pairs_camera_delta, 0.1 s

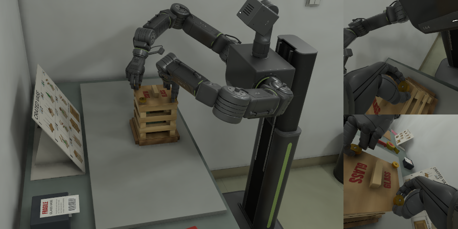R -139 -119 1569, -5 85 53, -35 48 -80, 22, tips 13 23 104, 20 57 105, 5 57 105, -8 34 53, -18 33 48. L 8 -69 1495, -5 85 52, -14 51 -85, 27, tips 14 -19 105, 20 -58 105, 5 -58 105, -9 -35 47, -18 -35 43. Base. Camera 1788, 5 -85 -53

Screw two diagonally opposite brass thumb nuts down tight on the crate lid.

R: position x=-1 y=+1 z=+1 rotation rx=+0.1 ry=+0.0 rz=+0.1 grip=-15 thumb thumb_x=+1 thumb_y=+10 thumb_z=-2 index index_x=-1 index_y=-6 index_z=-2 middle middle_x=+0 middle_y=-6 middle_z=-2 ring ring_x=+0 ring_y=+0 ring_z=-2 little little_x=+1 little_y=+1 little_z=-2 | L: position x=+0 y=-2 z=-1 rotation rx=+1.9 ry=-28.0 rz=-17.0 grip=+5 thumb thumb_x=+0 thumb_y=+2 thumb_z=+0 index index_x=+0 index_y=-3 index_z=+0 middle middle_x=+0 middle_y=-2 middle_z=+0 ring ring_x=+0 ring_y=+0 ring_z=+2 little little_x=+0 little_y=+0 little_z=+2 | base forward=+0 left=+0 turn_left=+0.0
